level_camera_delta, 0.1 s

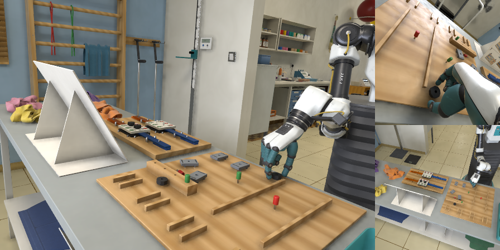R 265 290 694, 0 100 0, -91 0 -41, 24, tips 15 20 124, 15 74 125, 6 43 74, -10 40 66, -22 40 59. Base. Camera 315, 2 24 97, 100 -7 0

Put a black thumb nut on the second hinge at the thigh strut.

R500500500500500500495t500505500i500495500m500500500r500501499l500500499 B500500500
